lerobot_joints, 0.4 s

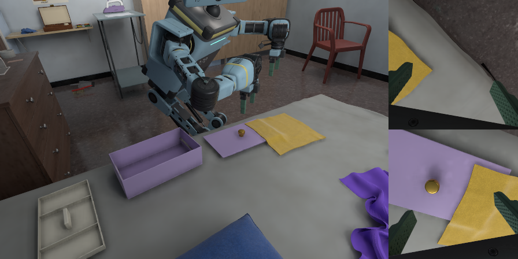R joints 103 38 -78 125 74 -98 84, 411 -134 715, 0 0 -100, 0 100 0, 110. L joints 116 51 -78 126 87 -97 74, 433 206 784, 0 0 -100, 0 100 0, 110. Torso joints 255. Base. Camera 722 -1070 1220, -47 70 -55, 85 52 -6
{"right_j1.pos": 103.2, "right_j2.pos": 38.2, "right_j3.pos": -77.8, "right_j4.pos": 125.2, "right_j5.pos": 73.8, "right_j6.pos": -98.2, "right_j7.pos": 83.8, "right_grip.pos": 100, "left_j1.pos": 115.9, "left_j2.pos": 50.6, "left_j3.pos": -77.9, "left_j4.pos": 125.6, "left_j5.pos": 87.0, "left_j6.pos": -97.1, "left_j7.pos": 74.1, "left_grip.pos": 100, "t1.pos": 255.1, "forward.pos": 0.0, "left.pos": 0.0, "turn_left.pos": 0.0}

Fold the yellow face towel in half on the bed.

{"right_j1.pos": 103.2, "right_j2.pos": 38.2, "right_j3.pos": -77.8, "right_j4.pos": 125.2, "right_j5.pos": 73.8, "right_j6.pos": -98.2, "right_j7.pos": 83.9, "right_grip.pos": 100, "left_j1.pos": 115.9, "left_j2.pos": 50.7, "left_j3.pos": -77.9, "left_j4.pos": 125.7, "left_j5.pos": 87.0, "left_j6.pos": -97.1, "left_j7.pos": 74.2, "left_grip.pos": 100, "t1.pos": 255.1, "forward.pos": 31.0, "left.pos": 48.1, "turn_left.pos": -3.7}
